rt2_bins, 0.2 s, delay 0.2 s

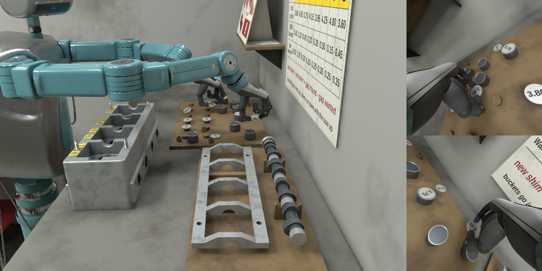R 747 -277 54, 4 0 -100, 99 10 4, 14, tips 18 26 107, 17 66 109, 6 43 65. L 672 -25 38, 3 1 -100, -98 -20 -3, 14, tips 17 -26 107, 17 -66 108, 6 -43 65. Base. Camera 364 -1242 430, 20 90 -38, 97 -23 -4

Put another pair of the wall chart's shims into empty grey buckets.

0 120 115 128 128 128 128 255 128 128 128 128 128 128 128 129 128 136 128 132 127 127 110 255 128 128 128 128 128 128 128 127 128 128 128 128
